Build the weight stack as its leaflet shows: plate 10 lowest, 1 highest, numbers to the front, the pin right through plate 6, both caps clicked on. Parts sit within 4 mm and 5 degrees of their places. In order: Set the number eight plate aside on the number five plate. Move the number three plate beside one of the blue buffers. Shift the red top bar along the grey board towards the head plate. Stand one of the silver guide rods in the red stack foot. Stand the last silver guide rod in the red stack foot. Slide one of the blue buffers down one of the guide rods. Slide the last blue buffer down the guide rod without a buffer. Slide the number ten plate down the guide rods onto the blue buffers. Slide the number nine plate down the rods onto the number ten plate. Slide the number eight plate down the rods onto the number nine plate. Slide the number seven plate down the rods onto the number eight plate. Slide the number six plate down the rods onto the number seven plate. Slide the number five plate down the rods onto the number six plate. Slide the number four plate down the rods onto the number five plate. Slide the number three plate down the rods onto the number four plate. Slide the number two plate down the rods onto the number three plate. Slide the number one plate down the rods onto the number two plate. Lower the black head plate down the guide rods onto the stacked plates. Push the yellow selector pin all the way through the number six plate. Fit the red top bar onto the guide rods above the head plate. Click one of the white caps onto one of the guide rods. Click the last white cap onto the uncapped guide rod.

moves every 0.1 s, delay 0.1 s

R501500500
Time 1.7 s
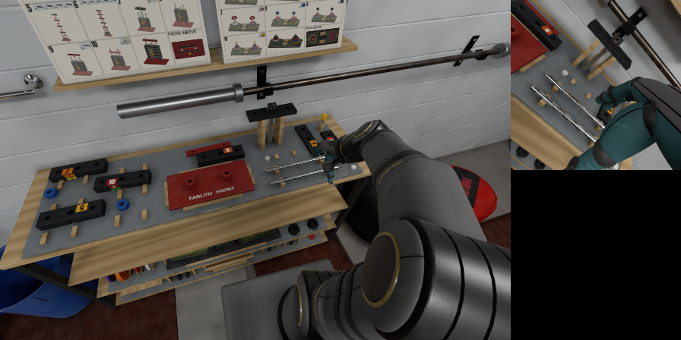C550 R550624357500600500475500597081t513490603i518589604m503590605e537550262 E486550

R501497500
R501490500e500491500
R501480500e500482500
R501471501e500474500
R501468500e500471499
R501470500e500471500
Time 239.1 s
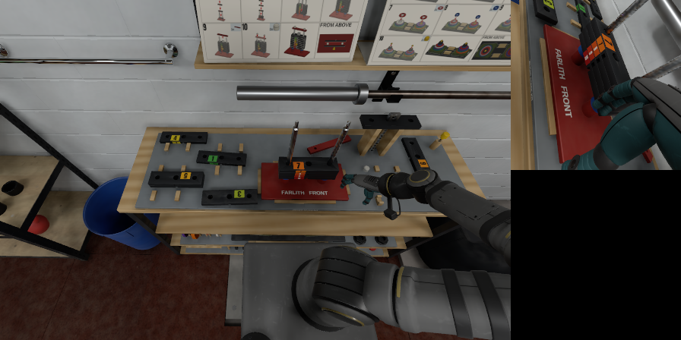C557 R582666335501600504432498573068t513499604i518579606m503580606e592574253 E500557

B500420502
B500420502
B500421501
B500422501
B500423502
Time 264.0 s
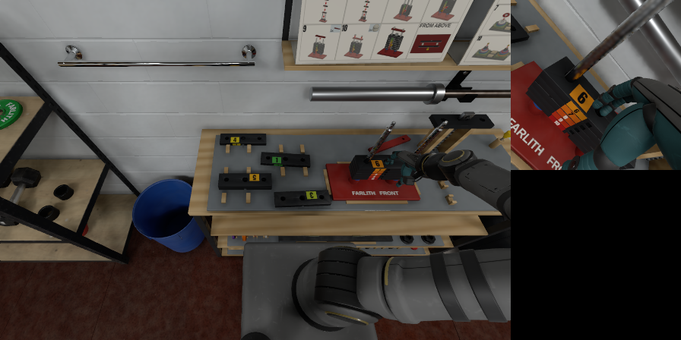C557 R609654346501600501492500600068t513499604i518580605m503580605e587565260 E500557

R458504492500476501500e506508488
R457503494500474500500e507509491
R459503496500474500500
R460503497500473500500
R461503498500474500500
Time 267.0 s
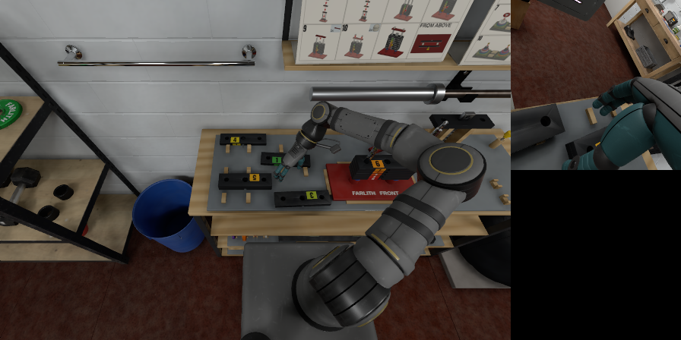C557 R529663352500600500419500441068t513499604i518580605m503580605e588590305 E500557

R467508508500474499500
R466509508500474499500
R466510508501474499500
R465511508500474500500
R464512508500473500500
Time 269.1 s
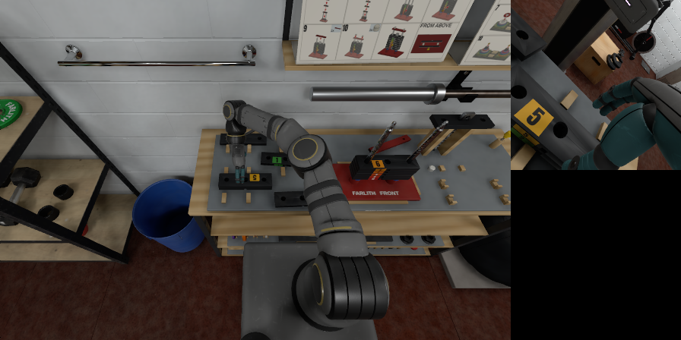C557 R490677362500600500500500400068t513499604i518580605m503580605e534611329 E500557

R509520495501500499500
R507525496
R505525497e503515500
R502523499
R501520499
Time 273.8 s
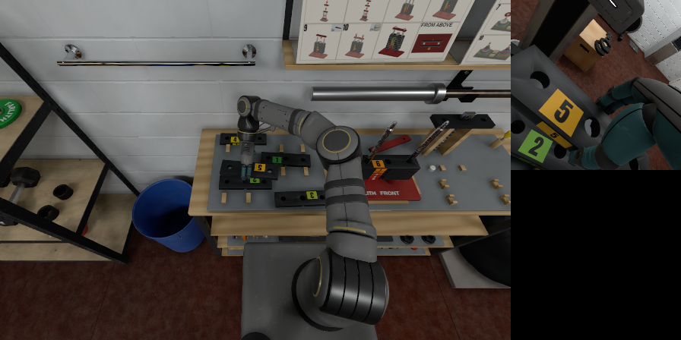C557 R498669359500600502479502402047t512510604i517568605m504572605e549604328 E500557

R521446495499526501500
R521449495499526501500
R521451495499526501500
R521453496499526501500
R522455497499526501500
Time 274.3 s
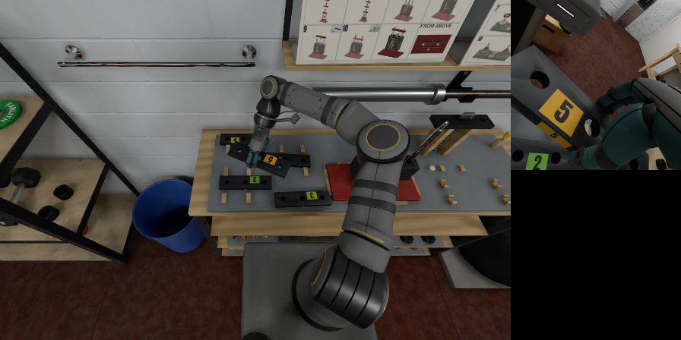C557 R506651358500600501447501415047t512510604i517568605m504572605e565593322 E500557

R522456497499526501500
R522458497499526501500
R522459497499526501500
R522460498499525501500
R523461498499525501500
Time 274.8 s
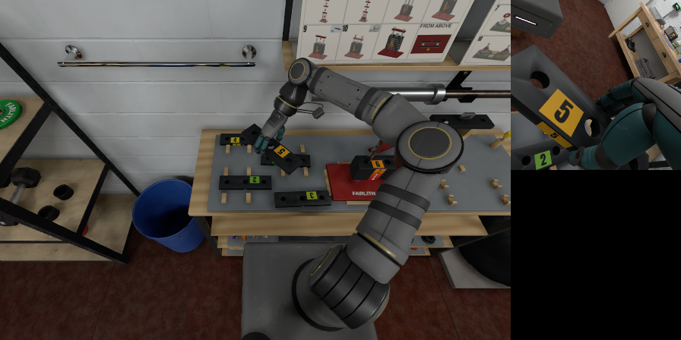C557 R514637357499600501423500436047t512510604i517568605m504572605e576583311 E500557

R524462499500525501500
R525464499500526501500t505541486i500474494
R526465500499526501500
R526466500499526501500e512486469
R527467501499525501500e509487469
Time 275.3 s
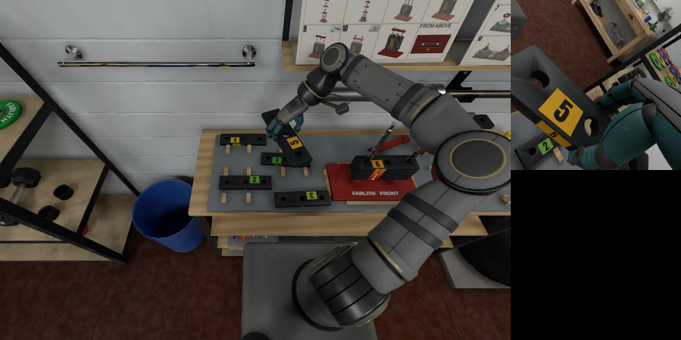C557 R524623358497600501405498470047t513510604i518568605m504572605e583574299 E500557

R528469502499525501500e507487469
R529470502499525500500
R531471503499526500500
R532473503499526500500
R533474504499526500500
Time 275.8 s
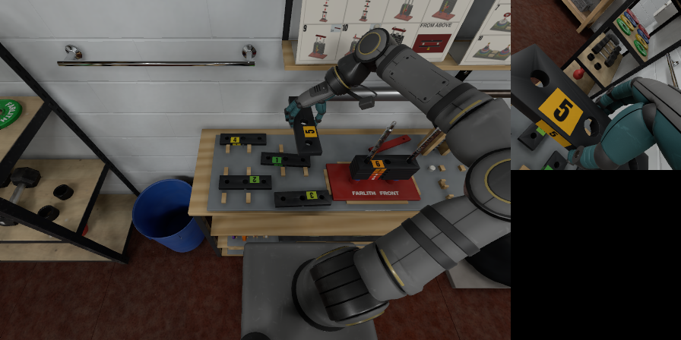C557 R536612359497600501400497504047t513510605i518568605m504571605e585569287 E500557

R534476504499525500500
R535478505499526500500
R535480505499526500500
R536482506499526500500
R537483506499525500500
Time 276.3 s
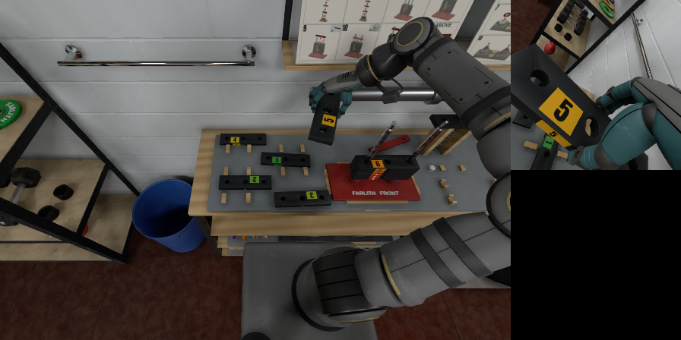C557 R549605361497600500408497538047t513510605i518568605m504571605e584564277 E500557

R538484506499525499500
R540486506500525499500
R541487506500526499500
R542489506500526499500
R543490506499526499500
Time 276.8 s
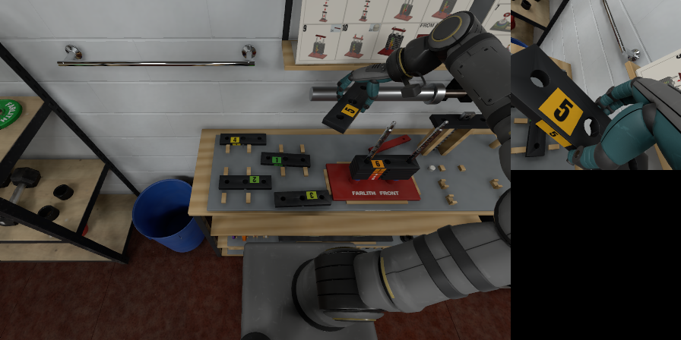C557 R565601364498600500426498567047t513510605i518568605m504571605e582561271 E500557

R543491505499526499500
R544492504499526499500
R546492503500526499500
R548493502500525499500
R550494501500525499500
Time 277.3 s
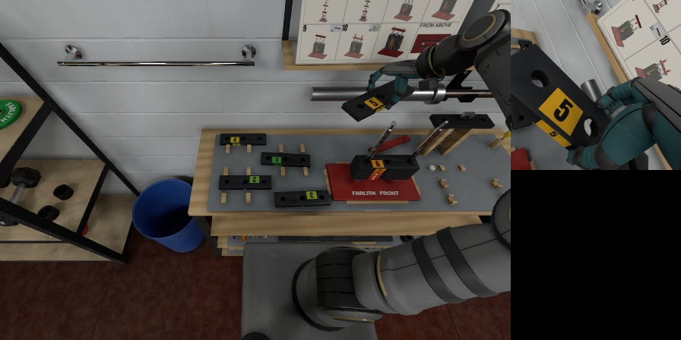C557 R582599367498600500454500589047t513510605i518568605m504571605e579558269 E500557

R552495499500525499500
R554496497500525499500
R553497495500524499500
R549499493500521499500
R541501493500517499500
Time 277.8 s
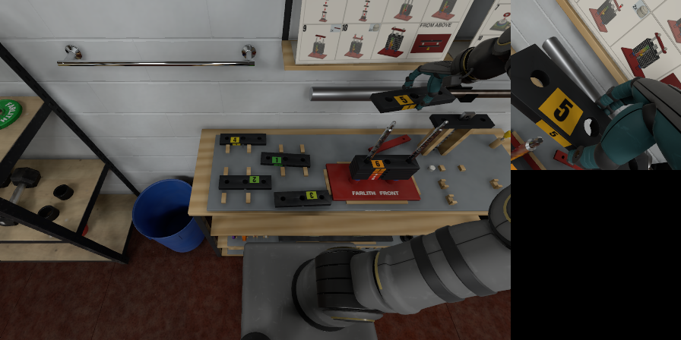C557 R603599366499600500485500599047t513510605i518568605m504571605e578558269 E500557

R533502494501513499500
R521501495
hold
R503497498500502500500
hold
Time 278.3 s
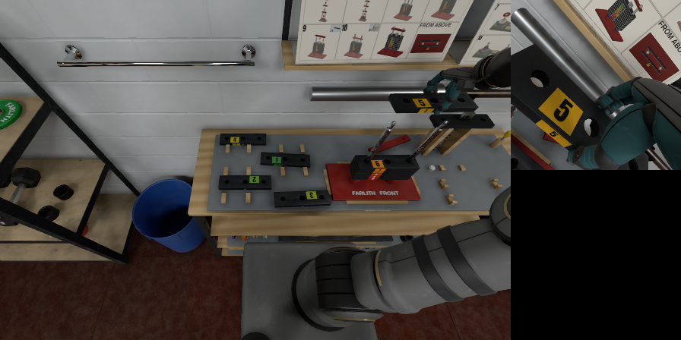C557 R614601365500600500499500600047t513510605i518568605m504571605e579559270 E500557

hold
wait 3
R497495498
R496496498
hold
hold
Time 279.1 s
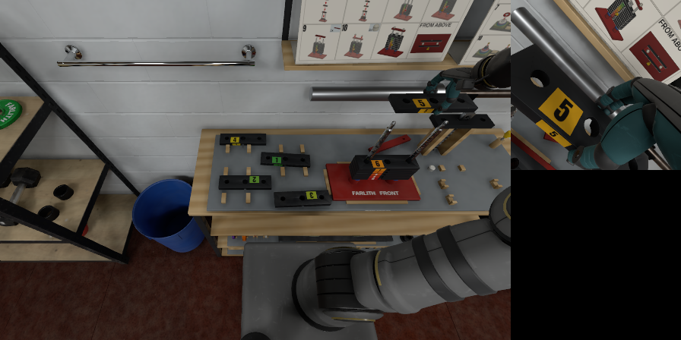C557 R614602365500600500500500600047t513510605i518568605m504571605e579559270 E500557

hold
R498503494500501499500
R499511490500503498500e497496490
R499518488500504498500
R499519490500503498500
R498520494500502499500
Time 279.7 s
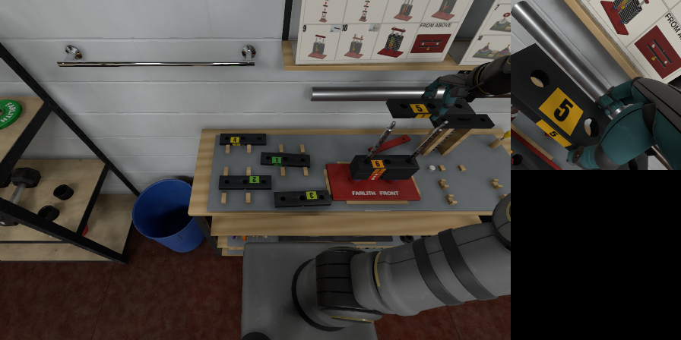C557 R613605363501600500502500600047t513510605i518568605m504571605e578558267 E500557

R498521497
R498525498
R499529498
R498530499
R499526499
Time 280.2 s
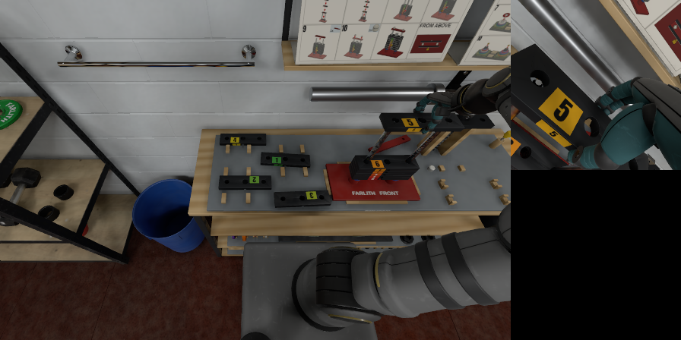C557 R614616362502600500504500600047t513510605i518568605m504571605e579558266 E500557

R498517499
hold
hold
hold
hold
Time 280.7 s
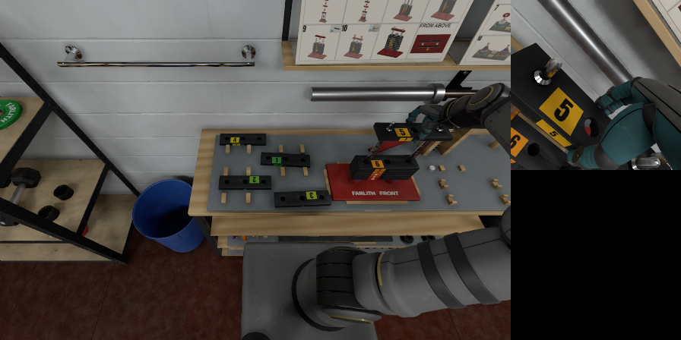C557 R613625362502600500504500600047t513510605i518568605m504571605e581560266 E500557

R499504499
R499514499
R499528499
R499538500501500499500
R499547499
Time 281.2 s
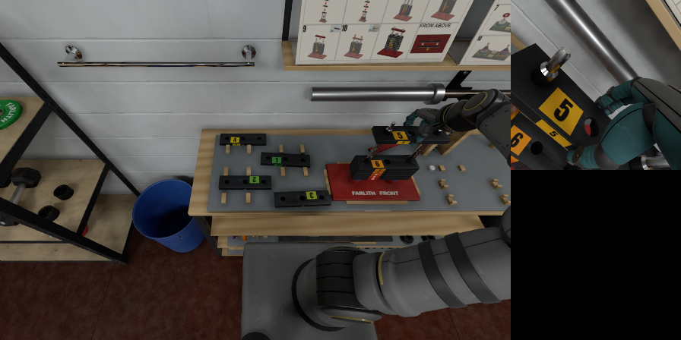C557 R614629362502600500504500600047t513510605i518568605m504571605e582561267 E500557

R499552499
R498550499
R498544499
R498533499
R498524499
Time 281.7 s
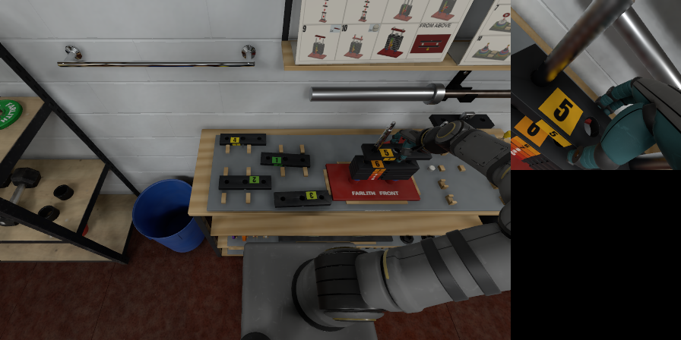C557 R614650362502600500504499600047t513510605i518568605m504571605e588567270 E500557

R498517499
R498513499
R499507499
hold
hold
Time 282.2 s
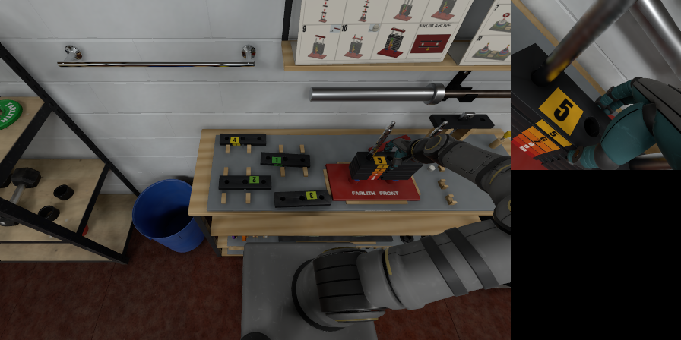C557 R613659362503600501504499600047t513510605i518568605m504571605e591570273 E500557

hold
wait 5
R500499500t500522496i500487498m499490498
Rt500501500i500499500m500499500
Rt500499500i500501500m500501500
R499498499t500499500i500502500m500502500
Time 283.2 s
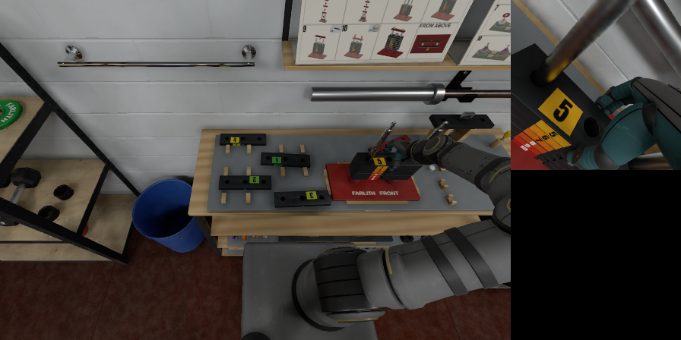C557 R614660362503600501504499600049t513508605i518568605m504572605e592571273 E500557

Ri500502500m500502500
Rt500499500i500502500m500503500
Rt500492499i500508500m500508500
Rt500489500i500512500m500510500
Rt500493500i500508500m500506500
